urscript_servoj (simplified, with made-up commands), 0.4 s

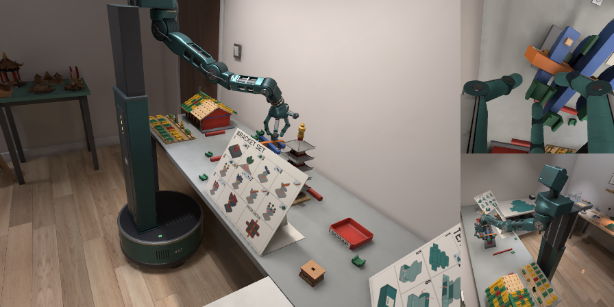R joints 62 55 37 31 -68 126, 412 -510 168, -2 1 -100, -97 22 2, 53, tips 0 -34 153, 32 19 152, -30 17 153. Torso joints 705. Base. Camera -503 -1500 729, 50 74 -45, 84 -53 5
servoj([1.0771, 0.9662, 0.6484, 0.5402, -1.1847, 2.1951])
rq_move(163)
set_thumb([0.000, -0.034, 0.153])
set_index([0.032, 0.019, 0.152])
set_middle([-0.030, 0.017, 0.153])
set_torso([0.705])
set_base([0.000, 0.000, 0.0000])

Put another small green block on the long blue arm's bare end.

servoj([1.0772, 0.9656, 0.6507, 0.5400, -1.1860, 2.1958])
rq_move(166)
set_thumb([0.000, -0.033, 0.153])
set_index([0.030, 0.017, 0.152])
set_middle([-0.030, 0.018, 0.153])
set_torso([0.711])
set_base([0.000, 0.000, -0.0003])
